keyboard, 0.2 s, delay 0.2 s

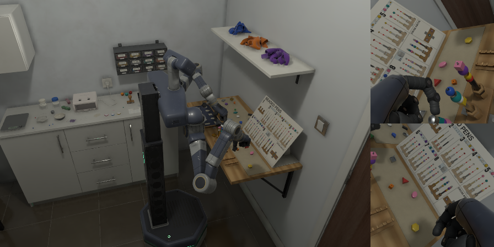R 294 996 1197, 0 100 0, 70 0 72, 13, tips 17 27 106, 18 66 108, 6 43 74, -10 40 66, -21 39 59. L 229 1047 1514, 0 100 0, -91 0 40, 0, tips 7 -35 106, 28 -57 108, 7 -44 73, -10 -40 65, -21 -41 59. Base. Camera 2062, 0 57 82, 100 0 0

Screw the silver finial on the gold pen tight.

L> z6 thumb 3 0 0 index -3 0 0
